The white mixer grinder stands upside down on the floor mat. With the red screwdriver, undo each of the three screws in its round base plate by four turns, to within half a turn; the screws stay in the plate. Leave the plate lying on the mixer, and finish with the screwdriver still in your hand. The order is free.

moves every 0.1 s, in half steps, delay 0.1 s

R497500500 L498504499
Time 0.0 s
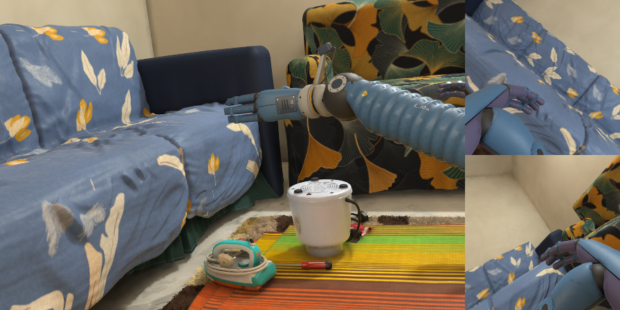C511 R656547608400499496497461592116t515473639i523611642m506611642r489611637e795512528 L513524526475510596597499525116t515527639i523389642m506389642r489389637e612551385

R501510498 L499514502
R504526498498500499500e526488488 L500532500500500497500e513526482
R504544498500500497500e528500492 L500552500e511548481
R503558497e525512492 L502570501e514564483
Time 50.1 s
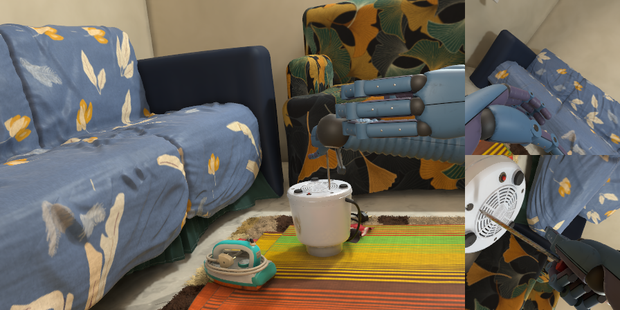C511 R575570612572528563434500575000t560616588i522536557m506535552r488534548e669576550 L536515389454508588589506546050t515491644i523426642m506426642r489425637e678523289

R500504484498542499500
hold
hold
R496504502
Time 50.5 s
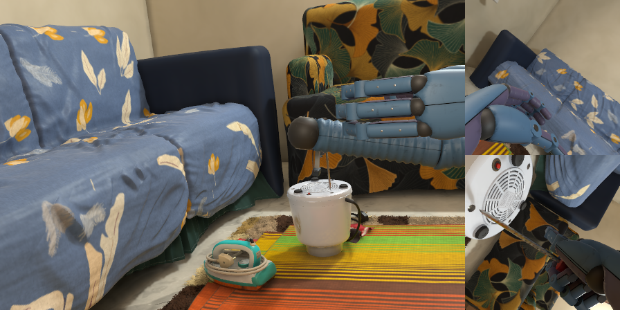C511 R577570606589528536462501593000t560616588i522536557m506535552r488534548e655574545 L536515389454508588589506546050t515491644i523426642m506426642r489425637e678523289

hold
R496506502
R500508503
R505512504496502502500
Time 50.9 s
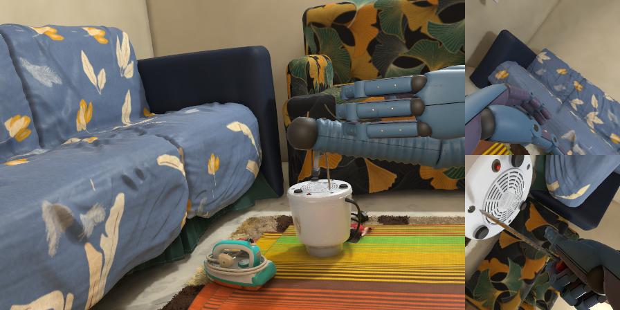C511 R577570606589528536463501593000t560616588i522536557m506535552r488534548e654574545 L536515389454508588589506546050t515491644i523426642m506426642r489425637e678523289

R506516502
R502518501496500502500
R499520502
R497516503
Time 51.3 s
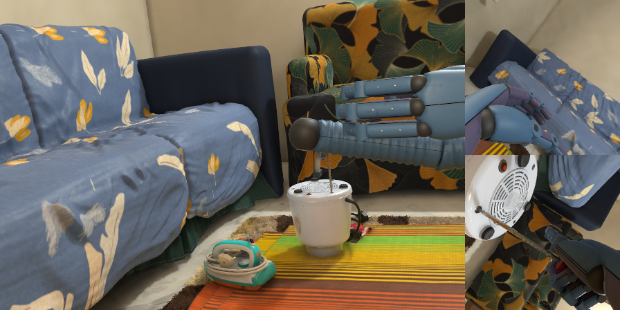C511 R578573606589530534463503593000t560616588i522536557m506535552r488534548e655575544 L536515389454508588589506546050t515491644i523426642m506426642r489425637e678523289

R497516503
R497516503
R498518506501490498500
R495518512501472498500
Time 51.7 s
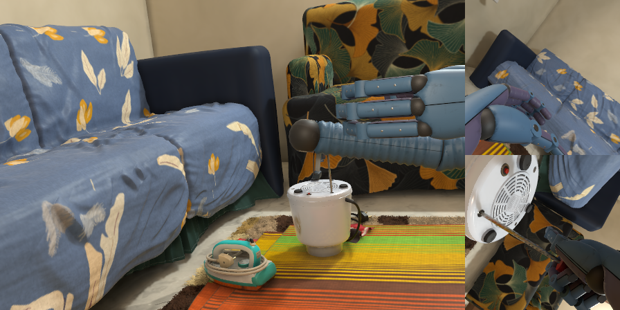C511 R578574606588531535462503593000t560616588i522536557m505535552r488534548e655575543 L536515389454508588589506546050t515491644i523426642m506426642r489425637e678523289

R493516520501452496500
R488516529502432494500e624508559
R483516533504420493500
R478516529505414494500 L497502503
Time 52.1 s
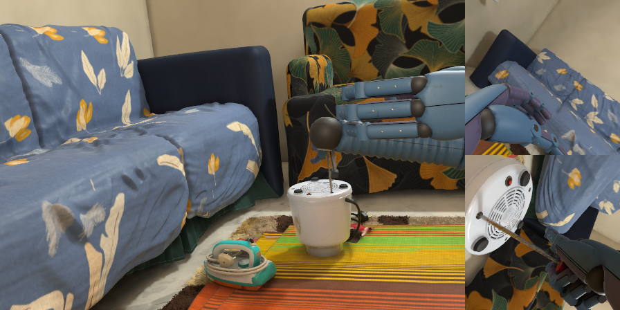C511 R575575613568533566430502572000t560616588i522536557m505535552r488534548e669577548 L536515389454508588589506546050t515491644i523426642m506426642r489425637e678523289

R475514523505414494500r500502498
R472514521507414495500e645448619
R467516514505414497500e637426633
R465516510505414497500e627406641
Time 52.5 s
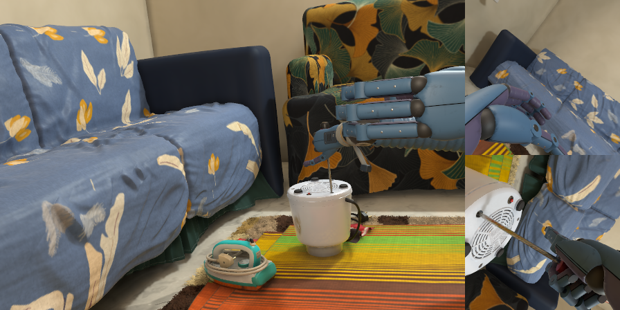C511 R566574619518532593402502518000t560616588i522536557m505535552r488534548e694572566 L536515389454508588589506546050t515491644i523426642m506426642r489425637e677523289

R465516504507414498500e613390642
R464516499506412500500
R466516494506412500500
R467516490504412501500
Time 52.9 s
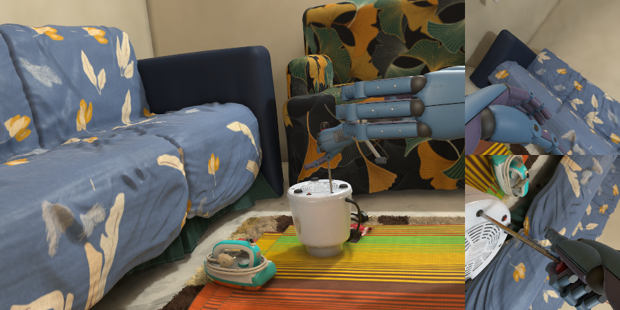C511 R556574618461531587409503459000t560616588i522536557m505535552r488534548e712552593 L536515389454508588589506546050t515491644i523426642m506426642r489425637e677523289

R469516484504414501500
R471516478503412503500 L497504500
R474516475502412504500e496388573
R478516471502412504500e484420549
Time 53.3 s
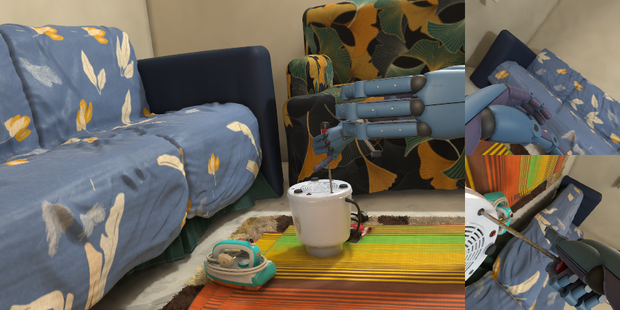C511 R547574612419531549449503414000t560616588i522536557m505535552r488534548e712524617 L536515389454508588589506546050t515491644i523426642m506426642r489425637e677523289

R483516467503412503500e477450530
R490516465502412504500
R497516466502412504500
R500516466500412503500
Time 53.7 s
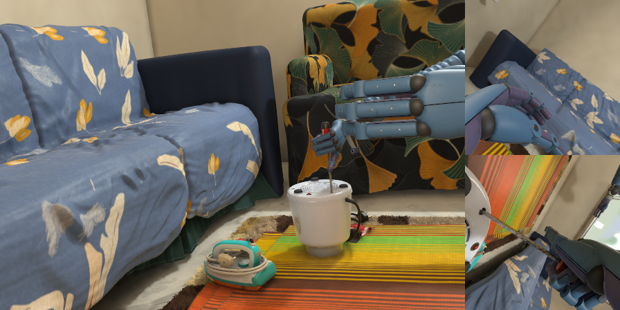C511 R544574602405531493508503400000t560616588i522536557m505535552r488534548e700515624 L536515389454508588589506546050t515491644i523426642m506426642r489425637e677523289

R503516471500422503500
R505516478499438504500
R505506485499458504500 L499504502
R501490493500478503500 L499504502
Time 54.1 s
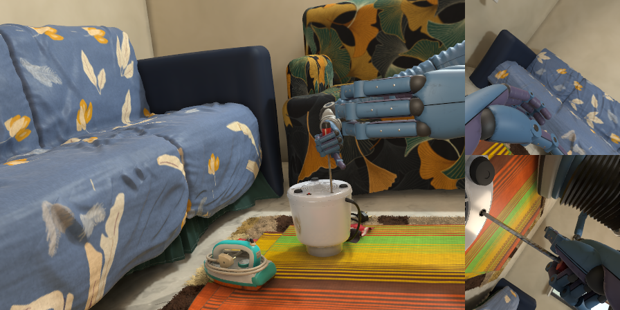C511 R546574594420531449555503416000t560616588i522536557m505535552r488534548e682518622 L536515389454508588589506546050t515491644i523426642m506426642r489425637e677523289

R496482505499504504500
R493486518500532503500
R494502526499558502500
R495506533499576502500e640444530
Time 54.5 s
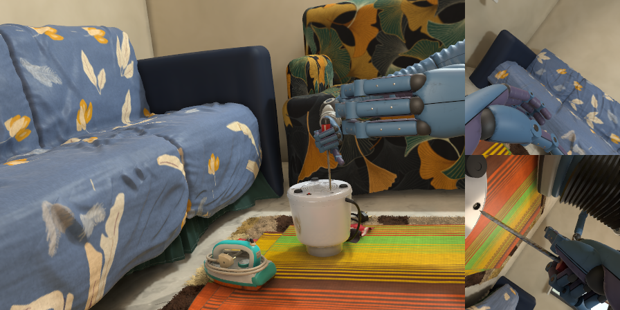C511 R545571596415530457546504411000t560616588i522536558m506535552r488534548e683517623 L536515389454508588589506546050t515491644i523426642m506426642r489425637e678523289

R499504538499586502500
R504502538499588502500
R511506536500588500500 L497506500
R515506534500590500500
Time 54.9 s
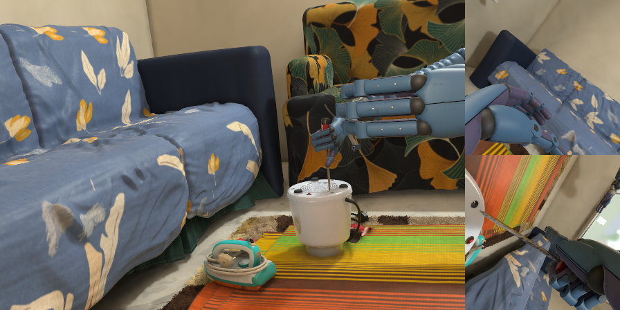C511 R544571606405529512488503401000t560616588i522536558m506535552r488534548e702514624 L536515389454508588589506546050t515491644i523426642m506426642r489425637e678523289

R521504534500590500500
R528506529500592500500
R530506523500592500500
R534508519500594500500
